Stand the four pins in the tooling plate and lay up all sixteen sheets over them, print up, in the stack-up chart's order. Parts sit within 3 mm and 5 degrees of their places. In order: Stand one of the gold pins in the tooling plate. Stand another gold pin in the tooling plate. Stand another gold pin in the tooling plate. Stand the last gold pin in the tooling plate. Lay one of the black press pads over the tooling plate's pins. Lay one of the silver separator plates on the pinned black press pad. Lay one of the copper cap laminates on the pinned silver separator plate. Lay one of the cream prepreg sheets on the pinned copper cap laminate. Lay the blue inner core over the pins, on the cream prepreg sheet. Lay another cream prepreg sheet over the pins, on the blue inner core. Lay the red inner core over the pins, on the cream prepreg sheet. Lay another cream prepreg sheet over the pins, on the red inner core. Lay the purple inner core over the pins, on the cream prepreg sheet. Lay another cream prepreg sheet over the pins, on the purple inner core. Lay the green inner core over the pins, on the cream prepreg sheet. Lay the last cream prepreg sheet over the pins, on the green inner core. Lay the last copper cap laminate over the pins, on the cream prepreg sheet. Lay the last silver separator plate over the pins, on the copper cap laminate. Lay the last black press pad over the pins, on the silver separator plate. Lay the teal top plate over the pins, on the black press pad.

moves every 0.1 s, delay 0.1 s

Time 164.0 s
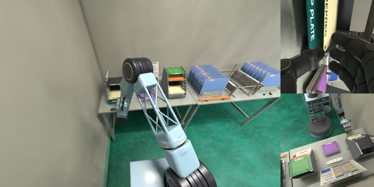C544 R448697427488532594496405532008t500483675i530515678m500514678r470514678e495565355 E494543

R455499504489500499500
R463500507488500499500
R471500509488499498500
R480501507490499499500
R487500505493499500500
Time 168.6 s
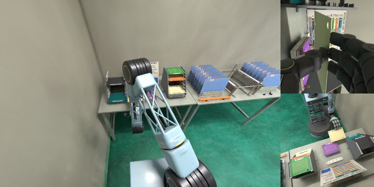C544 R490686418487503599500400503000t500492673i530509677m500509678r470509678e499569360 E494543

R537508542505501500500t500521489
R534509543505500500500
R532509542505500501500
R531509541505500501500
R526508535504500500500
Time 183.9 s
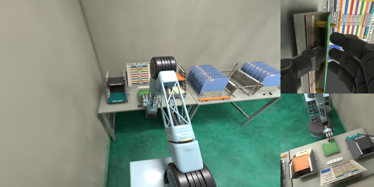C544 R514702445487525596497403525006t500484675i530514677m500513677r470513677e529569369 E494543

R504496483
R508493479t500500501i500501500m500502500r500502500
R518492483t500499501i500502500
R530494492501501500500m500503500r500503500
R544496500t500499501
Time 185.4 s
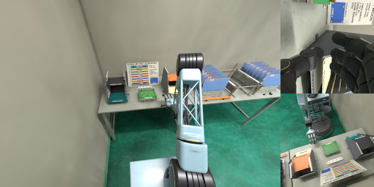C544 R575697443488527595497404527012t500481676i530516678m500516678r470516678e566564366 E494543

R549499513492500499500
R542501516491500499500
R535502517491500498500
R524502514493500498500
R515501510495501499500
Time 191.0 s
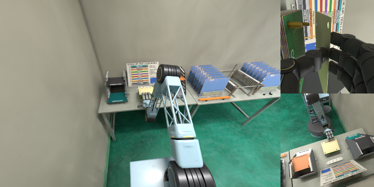C544 R513694448488490599501400490000t500492673i530509678m500509677r470509677e542587379 E494543

hold
hold
hold
hold
R501506500
R502511501
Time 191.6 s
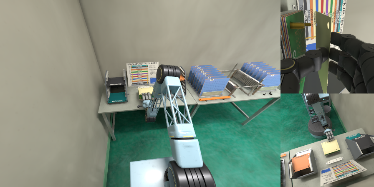C544 R513695448488490599501400490000t500492673i530509678m500509677r470509677e541587379 E494543

R502512501499499500500
R501509500498499500500
R500507499496500499500
R499505499495500499500
R500502500494500499500
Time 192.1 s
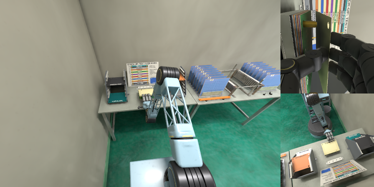C544 R514700448487493599501400493000t500492673i530509678m500509677r470509677e542590380 E494543

R501501500493500499500
R500501500492500499500
R500501499491500499500
R500501499491500499500
R501500499491500498500
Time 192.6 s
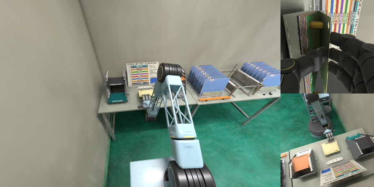C544 R514701448487507599499400507000t500491674i530509678m500509677r470509677e543581377 E494543

R500501499491500498500
R500501499492500499500
R500501500493500499500
R500500500494500499500
R500500499
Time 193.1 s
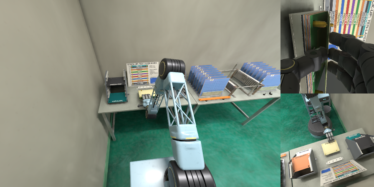C544 R514702447487520597497402519000t500491674i530509678m500509677r470509677e543575374 E494543

R500500499498500500500
hold
hold
R500500500
hold
hold
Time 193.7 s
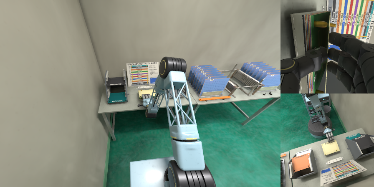C544 R514702447487523597497403523000t500491674i530509678m500509677r470509677e543573373 E494543

Rt500516492i500486493m500487494r500488494
R500499500t500506498i500495498m500496498r500496498
Rt500499500i500501500m500501500r500501500
R500498499
Ri500501500m500501500r500501500
R500498499t500500499
R501499496499500500500t500498500i500503500m500503500r500503500
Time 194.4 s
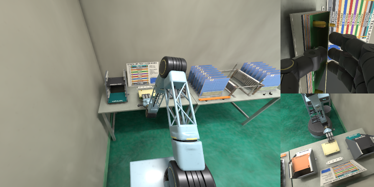C544 R514702447487523596497403523000t500488675i530511678m500511678r470511677e543572373 E494543

R501499493498500500500t500496499i500504499m500504499r500504499
R502499490497501499500t500496500m500503500r500503500
R502498488t500496499i500502500m500502500
R502496483499500500500t500499500
R505493480i500501500
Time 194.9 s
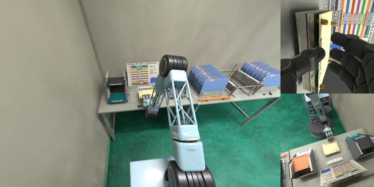C544 R515701441488526596496404526008t500484674i530515678m500514677r470515677e543568370 E494543

R513488486t500499501i500501500m500501500r500501500
R521483495t500498501
R532479506501500500500t500498501m500502500
R541476515m500501501r500501501
R546475519501500500500
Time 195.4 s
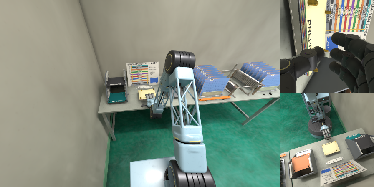C544 R525693440488526596497403526010t500483675i530516678m500516677r470515677e548562367 E494543

R546474520501500500500t500499501
R547475520
R546476520
R547476520
R547477520
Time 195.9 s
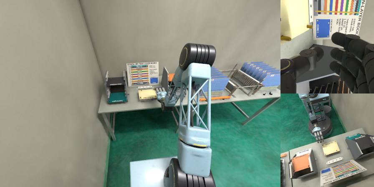C544 R551679451488525596497403524012t500481676i530516678m500516678r470516678e564550356 E494543

R548478521499500500500
R549480521497500500500
R549482522496500500500
R549485521495500499500
R548489522494500499500
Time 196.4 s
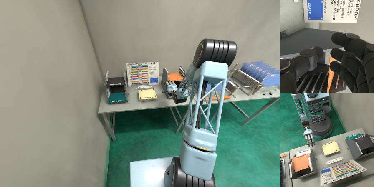C544 R574670462488528595497404528012t500481676i530516678m500516678r470516678e573545349 E494543

R544492522492500499500
R539497522491500499500
R533499520492501499500
R523501515493501499500
R515501510495500499500
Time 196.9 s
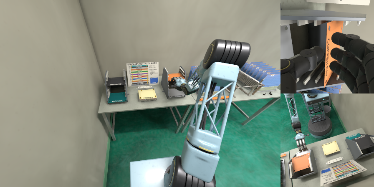C544 R595668472489541590495409541012t500481676i530516678m500516678r470516678e582545346 E494543

R507500505
hold
hold
hold
R500502506
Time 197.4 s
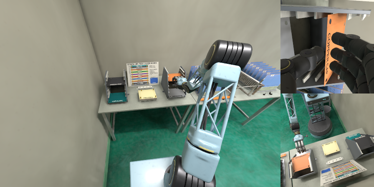C544 R597668474489544589494410544012t500481676i530516678m500516678r470516678e584545346 E494543

R499506513
R497509518
R497509518499501500500
R498505515
R498503511t500502500i500499501m500498500r500498500
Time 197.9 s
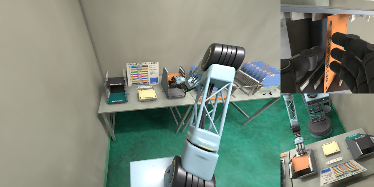C544 R596672482489545589495411545012t500481676i530516678m500516678r470516678e584550351 E494543

R499502507t500506500i500496501m500494500r500494500
R499501504
Rt500506500i500494500m500494500r500494500
Rt500501500i500494500m500494500r500494500
Rt500506497i500496498m500496498r500496498
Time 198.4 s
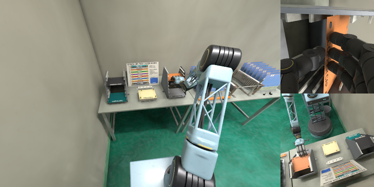C544 R596672484490545589495411544002t500486677i530511679m500511679r470511679e584552352 E494543

Rt500518491i500492495m500491495r500491495
R500500498501500500500t500529484i500487493m500487493r500487493
R501497491503500501500t500530483i500486494m500485493r500485493
R502494481506500501500i500486494
R504488471510500502500m500485493
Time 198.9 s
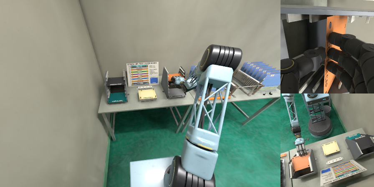C544 R596671482489542590495409541000t500489675i530509677m500509678r470509678e584551351 E494543

R505482464514500502500r500485493
R506476459516500502500t500526485
R506474455516500502500
R506476451513499502500
R506481448509499501500
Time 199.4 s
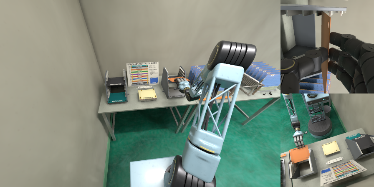C544 R599660462489518598498402518000t500491674i530509677m500509677r470509678e587546345 E494543

R504487451506500501500t500523487i500485493m500484492r500484492
R498493457
R485501469502499500500
R472506478502499500500
R458510485
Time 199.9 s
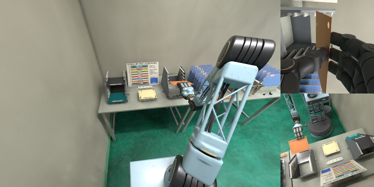C544 R594657440488511599499401511000t500492673i530509678m500509677r470509677e588540337 E494543

R450512487502500500500
R446513488
R446515489502500500500
R445515490503499501500e487516523
R446516491
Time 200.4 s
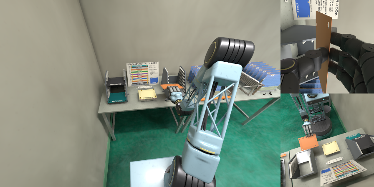C544 R570663434488509599499400509000t500492673i530509678m500509677r470509677e582543344 E494543

R447518495503500500500
R447520500504500500500
R448523507504500501500
R451525512505500501500
R453527517505500500500
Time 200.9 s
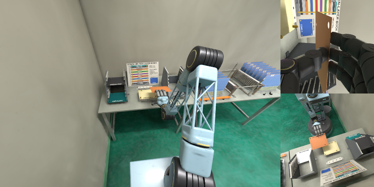C544 R543674434488503599500400503000t500492673i530509678m500509677r470509677e572555359 E494543

R455528521506500500500
R457528522506500501500t500522488m500483492
R459527521505500501500
R465524519504499501500
R472520515504499500500
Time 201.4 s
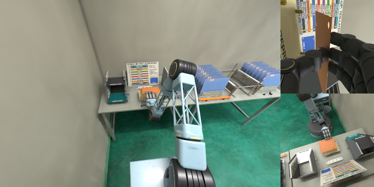C544 R520688444488494599501400494000t500491673i530509678m500509677r470509677e559578375 E494543

R483516509
R491512504501500500500e497518507
R497507501
hold
R500500500
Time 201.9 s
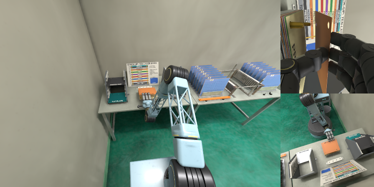C544 R513695448488491599502400491000t500491673i530509678m500509677r470509677e554590380 E494543

hold
hold
hold
R501505500501499499500
R502511501
R501512501499499499500t500521489i500484492r500484492
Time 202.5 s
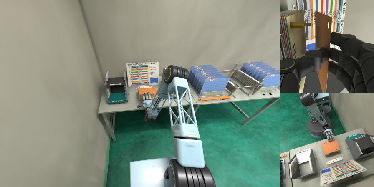C544 R514696448487490599501400490000t500491673i530509678m500509677r470509677e554592381 E494543

R500508500498500499500
R500505498496500499500
R500505499495500499500
R501502500494500499500
R500502500493500499500
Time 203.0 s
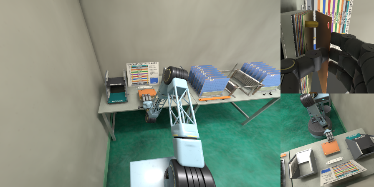C544 R514700448486495599499400495000t500491674i530509677m500509677r470509677e554591381 E494543

R500501499492500499500
R500501499492500499500
R500500499492500499500
R501502499491500499500
R501502499491500499500
